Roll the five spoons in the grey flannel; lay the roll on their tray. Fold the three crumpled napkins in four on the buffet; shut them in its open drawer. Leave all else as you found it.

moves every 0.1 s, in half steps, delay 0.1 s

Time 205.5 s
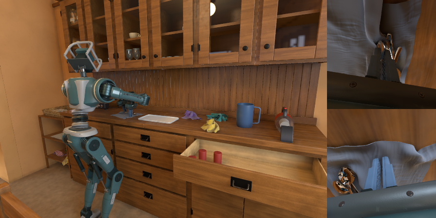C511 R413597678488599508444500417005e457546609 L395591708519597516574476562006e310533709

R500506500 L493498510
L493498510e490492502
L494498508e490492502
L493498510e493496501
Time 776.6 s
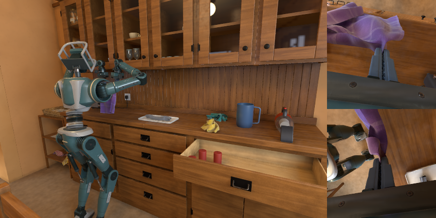C511 R391522655479597515559500581002e455503606 L356522679507600495418508556002e278472690

R498500499505464494500e496494503
R500500500505464494500e496480494
R500500500505464494500 L502500501502500501500
R498500499505464494500
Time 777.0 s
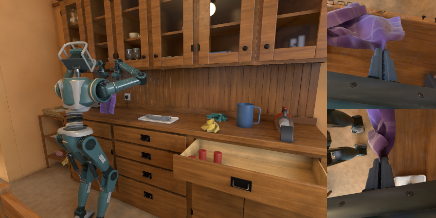C511 R391522655480597513535494593002e454502606 L357522679507600495418508556002e278472690

R500500500504464491500e496498507
R500500500504466493500e497484496 L502500501499500502500
R498500499503478495500
hold
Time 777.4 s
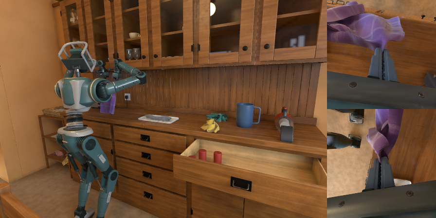C511 R391522655482598511509490599002e454501607 L357522680506600496418507557002e279471690

hold
hold
hold
hold
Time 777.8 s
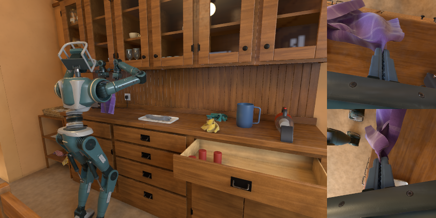C511 R391522655483598512505489599002e454500607 L357522680506600496418507557002e279471690

hold
hold
R499498502503484499500
R499498502504468496500 L499500502502498501500
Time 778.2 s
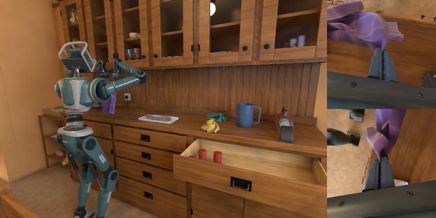C511 R391522655483598512505489599002e454500607 L357522680506600496418507557002e279471690

R499500502505462494500e496494503
R499500502504462493500e496480494 L502500501
R500500500504464493500
R500500500505464494500 L502500501501500503500
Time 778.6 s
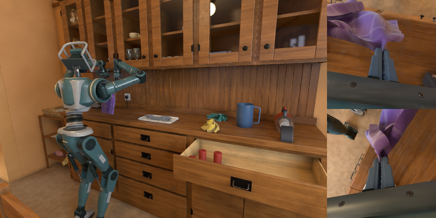C511 R391522656484598510479486597002e453499607 L357522680505600497417506556002e280471690

R500500500505462494500e496494503
R500500500504462493500e496482496 L502500501502502501500
R498500499502464492500 L502500501
R498500499501464494500e495494506 L502500501500502500500
